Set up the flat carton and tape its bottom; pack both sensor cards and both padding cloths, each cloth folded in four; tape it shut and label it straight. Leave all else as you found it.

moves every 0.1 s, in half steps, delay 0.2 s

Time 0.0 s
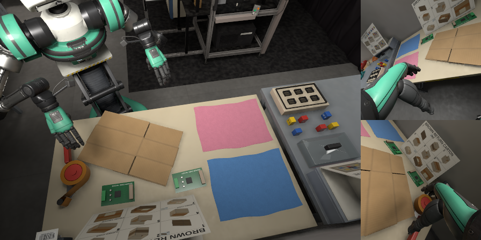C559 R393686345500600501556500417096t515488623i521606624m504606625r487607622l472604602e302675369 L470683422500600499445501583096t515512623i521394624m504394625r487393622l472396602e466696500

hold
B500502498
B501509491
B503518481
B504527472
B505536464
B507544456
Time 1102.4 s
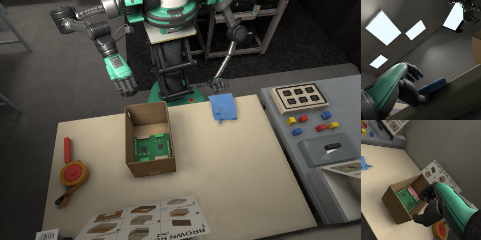C559 R451656380505600493556491418045t515517625i521577625m504577626r488577621l472579610e374635457 L556723425513488402501599489052t515487625i521420626m504420625r487420622l473417611e584692514

L500488500t500501501i500501501m500502501r500503500l500503500
L501488498t500496500i500503500m500501500r500506500l500509500
L501488496t501484498i500508499m500503500l500507500
L501490493t500498500i500502500m500504500r500502500l500503500
L501492490t500496500i500504500m500503500r500505500l500505500
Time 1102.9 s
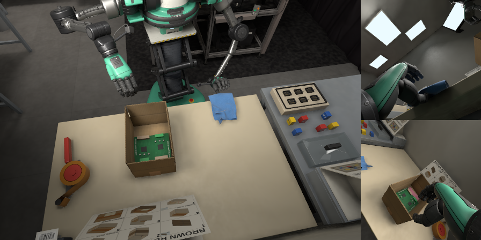C559 R451656380505600493556491418045t515517625i521577625m504577626r488577621l472579610e374635457 L556720425513489402501599489043t515481624i521424626m504422625r487424622l473422609e586691515

L501496490t499506501i500498500m500502500r500499500l500499500
L501498493r500499500
Li500498500
hold
hold
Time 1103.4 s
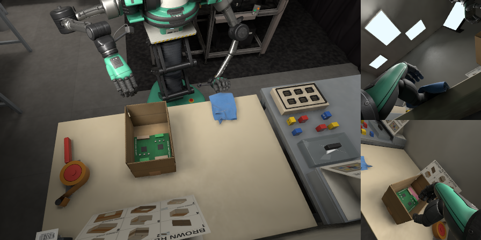C559 R451656380505600493556491418045t515517625i521577625m504577626r488577621l472579610e374635457 L556719423513488402501599488039t515480624i521426625m504426625r487426622l473424609e586690514

L502502501t500497500i500501500r500505500l500505500
L500504500t501488498i500506499m500503499r500506500l500506500
L500506500t500495500i500505500m500505500r500504500l500504500
L500506500t500496500i500505500r500504500l500504500
L500506500i500504501m500504501l500503500
L499506502t500497500i500505500m500505500r500505500l500505500
L500506500t500496500i500505500m500505500l500504500
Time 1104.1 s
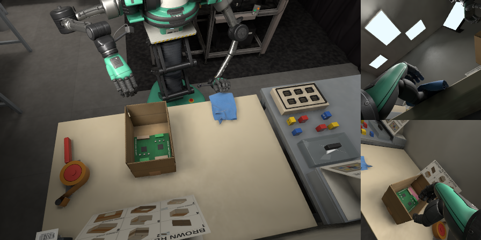C559 R451656380505600493556491418045t515517625i521577625m504577626r488577621l472579610e374635457 L556720423513488402501599488029t515474624i521431625m504430625r487431622l473429609e585691514

L500504500t500496499i500504499m500501499r500506500l500506500
L500504500t501484495i500509497m500504498r500505500l500505500
L500504500t500497500i500503500m500505500r500503500l500502500
Lm500503501
Lt499506502i500496501m500500501l500501500
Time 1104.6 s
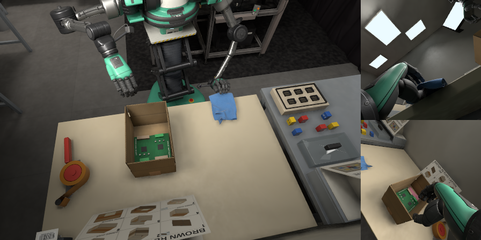C559 R451656380505600493556491418045t515517625i521577625m504577626r488577621l472579610e374635457 L556722423513488402501599488015t515467623i521439624m504435624r487439622l473437609e584691514

L500500500t501488496i500507498m500503499r500504500l500504500
Lt503474490i499514495m500507497l500505500
Lt500499500i500499500m500501500r500501500l500501500
Lt501494499i500503499m500502500r500502500l500502500
Lt502483492i500510496m500505498r500502500l500502500
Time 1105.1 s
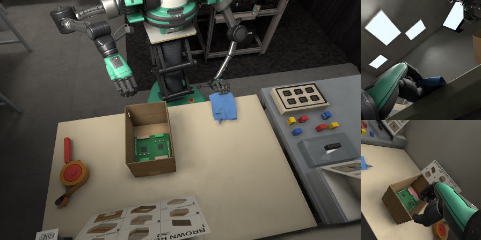C559 R451656380505600493556491418045t515517625i521577625m504577626r488577621l472579610e374635457 L556722423513488402501599488002t516459622i521443624m504441624r487442622l473440609e584692514

Lt504471484i499517493m500509496
Lt504470483i499518492m501509496r500502500l500502500
Li499519492
Lm501509497
Lt504470483i498520492r500502500l500501500
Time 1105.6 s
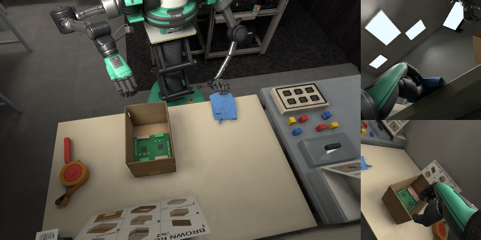C559 R451656380505600493556491418045t515517625i521577625m504577626r488577621l472579610e374635457 L556722423513488402501599488000t516457622i522442624m504443624r487445622l473443609e584692514

Lm500510496l500502500
Lt503469482i496520491m500511495r500502500
Lt501468482i493519492m500511495r500502500l500502500
hold
hold
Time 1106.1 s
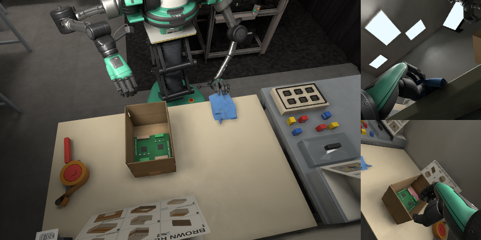C559 R451656380505600493556491418045t515517625i521577625m504577626r488577621l472579610e374635457 L556722423513488402501599488000t518455621i528444625m505444624r487447622l473445609e584692514

Lm500511495r500501500l500501500
hold
hold
Lr500501499l500501500
hold
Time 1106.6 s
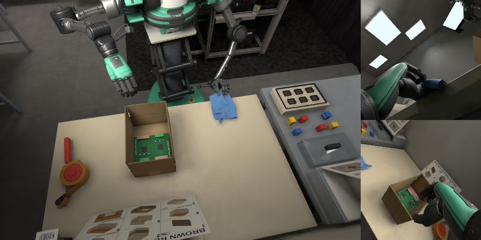C559 R451656380505600493556491418045t515517625i521577625m504577626r488577621l472579610e374635457 L556722423513488402501599488000t517452620i530446625m502444624r487449622l473447609e584692514

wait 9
Lt504473484
hold
hold
L501490498506498500500i490518492m502511495
L501480498513498501500
L501468496520500501500t504473484i492520491
L501460493524500503500i497523489r500501500
L502454491527500505500i498524489m503513494
L502454491529500504500
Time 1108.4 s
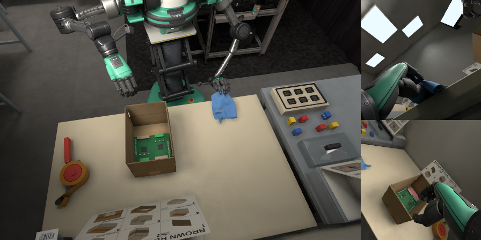C559 R451656380505600493556491418045t515517625i521577625m504577626r488577621l472579610e374635457 L557719422514497401501600497000t512451620i521442626m502443626r487450621l473448609e589688516

L502454489529500504500l500501500
L501456487527500505500
L502456486527500505500
L503456484527500505500e529458509
L503458481529500506500
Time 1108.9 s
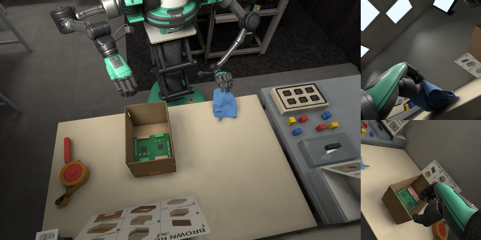C559 R451656380505600493556491418045t515517625i521577625m504577626r488577621l472579610e374635457 L557708420514523404497597522000t513451620i523443626m504442627r487450621l473448609e600678523

L503458481529500506500
L503456481527498505500
L500458482527498505500
L500456482527500505500
L502454483529500506500
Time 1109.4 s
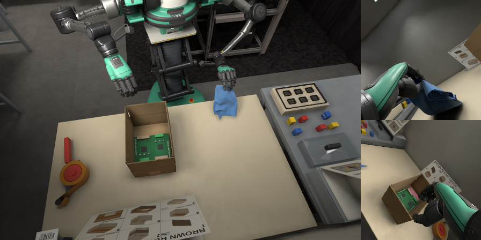C559 R451656380505600493556491418045t515517625i521577625m504577626r488577621l472579610e374635457 L557698415512547413492588546000t513451620i523442626m504442627r487450621l473449609e606668525

L500454484529500506500
L498454485529498506500
L496452486527498508500
L493450486526498510500e506468471
L491448486529498509500e503468463
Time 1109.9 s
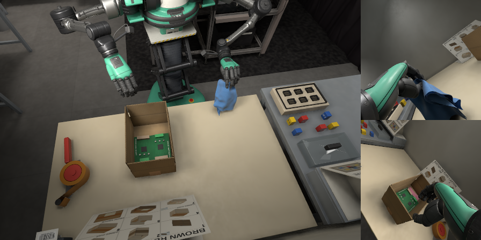C559 R451656380505600492556491418045t515517625i521577625m504577626r488577621l472579610e374635457 L557688411510568427488573567000t513450620i523442626m504442627r487450621l473449609e609660523

L488446484529496509500e501468456
L485448484529496509500e498470451
L483448486527498508500e494470449
L481448486529498509500e491472447
L479446487528498511500e486470446
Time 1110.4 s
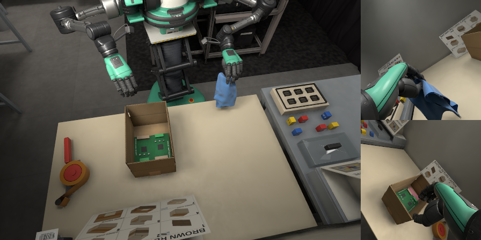C559 R451656380505600492556491418045t515517625i521577625m504577626r488577621l472579610e374635457 L554675408505584447482553583000t513450620i523442626m504441627r487450621l473449609e610652513

L477450490526498510500
L478452492523496507500
L477452493520496507500
L476454495518496507500t507474484
L473454498516496506500
